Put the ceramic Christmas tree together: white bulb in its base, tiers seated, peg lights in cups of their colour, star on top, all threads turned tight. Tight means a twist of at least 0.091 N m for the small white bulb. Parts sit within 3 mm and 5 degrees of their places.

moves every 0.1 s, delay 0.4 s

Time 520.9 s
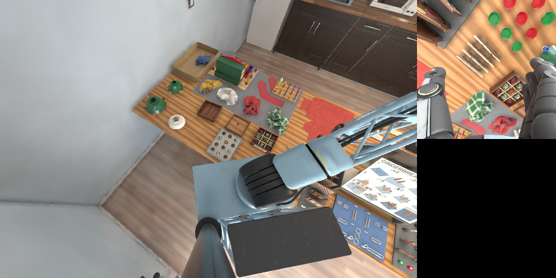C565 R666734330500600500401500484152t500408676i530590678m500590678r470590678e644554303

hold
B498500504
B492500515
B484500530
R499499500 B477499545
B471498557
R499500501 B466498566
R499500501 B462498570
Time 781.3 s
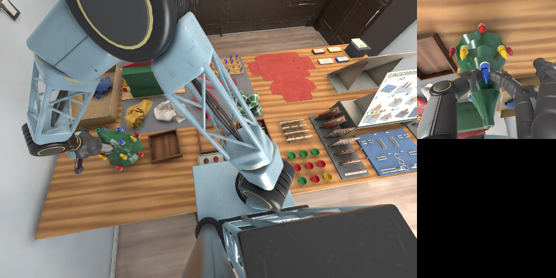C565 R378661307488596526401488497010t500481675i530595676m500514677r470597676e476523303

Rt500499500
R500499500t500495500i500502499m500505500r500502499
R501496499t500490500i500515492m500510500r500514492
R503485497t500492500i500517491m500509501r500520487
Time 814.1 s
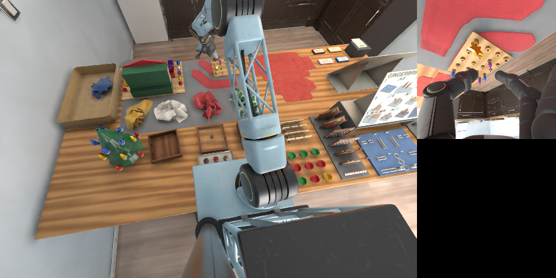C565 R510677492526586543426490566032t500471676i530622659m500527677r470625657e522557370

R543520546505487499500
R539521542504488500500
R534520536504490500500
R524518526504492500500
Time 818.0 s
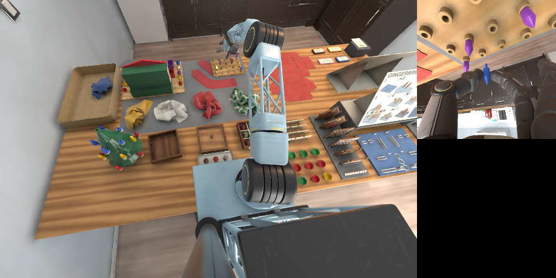C565 R541691526515580558410487541009t500483675i530601674m500516678r470601674e546583384

R458480451499524499500i500498501
R457482451499525499500r500497501
R456484451499525500500r500497501
R457485451499525500500
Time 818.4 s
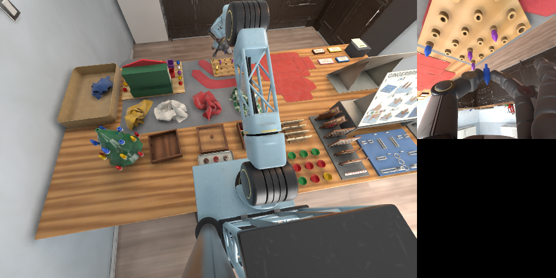C565 R524679506534580550429487569009t500483675i530596676m500516678r470598675e523565375

R458486450499526499500
R457487451498527499500
R456488451498527500500e472504489
R458489451499527500500e475505491
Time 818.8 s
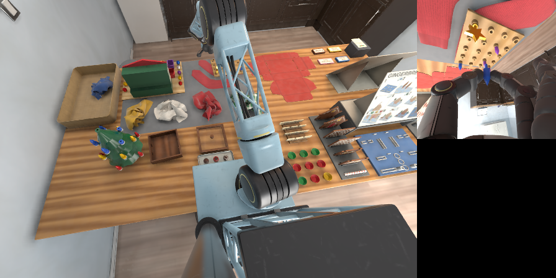C565 R509673488546580538452486587009t500483675i530594677m500516678r470595676e505559366

R458489451499527499500
R457490451499527499500
R457490451498527500500
R459490451498528500500
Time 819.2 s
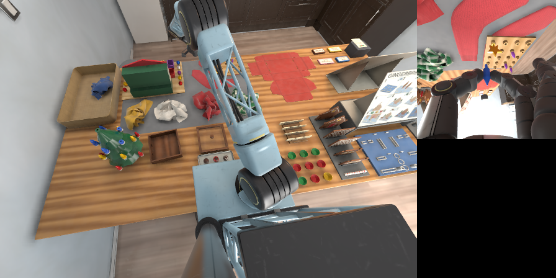C565 R491667466557580516491486599009t500483675i530594677m500516678r470594676e493558361

R459490451499528500500
R458491452499528500500
R458491451499528500500
R459492451498528500500
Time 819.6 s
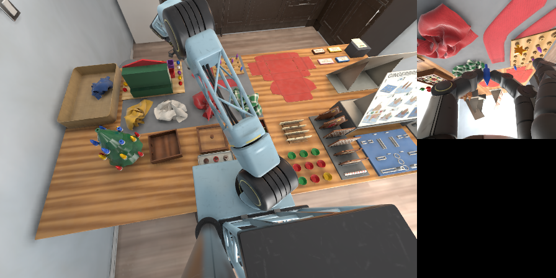C565 R474663446559580494528487595009t500483675i530594677m500516678r470594676e484561357

R459492451498527500500
R459491451498527500500
R459491451499527500500
R459492451499528501500
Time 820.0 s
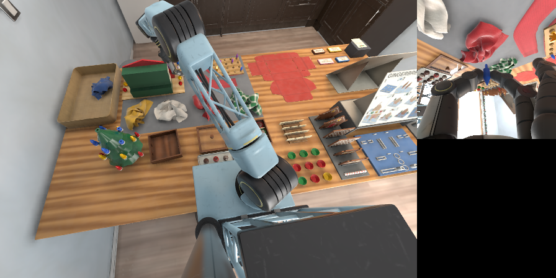C565 R460660428554581475557487581009t500483675i530594677m500516678r470594676e478562353

R459492450499527501500
R460492450499527501500
R459493450499526500500
R459493450499526500500
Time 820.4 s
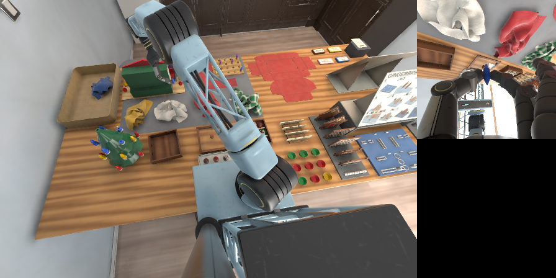C565 R441656406539581456585487551009t500483675i530594677m500516678r470594676e475559348

R459493450499526501500
R459493450499526501500
R459494449499525501500
R458495449499524501500
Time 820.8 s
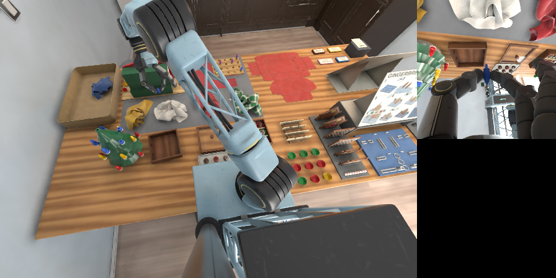C565 R424654385522581445597487518009t500483675i530594677m500516678r470594676e473551341

R458496449499523501500
R459497449499523501500
R459499449500523500500
R462501453500521500500
